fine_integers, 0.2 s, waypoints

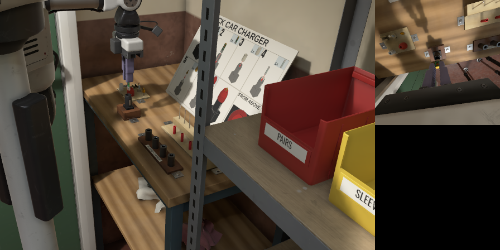R 716 112 975, -2 0 -100, -54 -84 1, 12. Base. Camera -182 -533 1447, 78 39 -49, 47 -88 5
71595,11214,97531,30132,-8742,-285,1157,0,0,0

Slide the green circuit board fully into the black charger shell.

71595,11214,96531,30132,-8748,-264,845,-64,-30,0
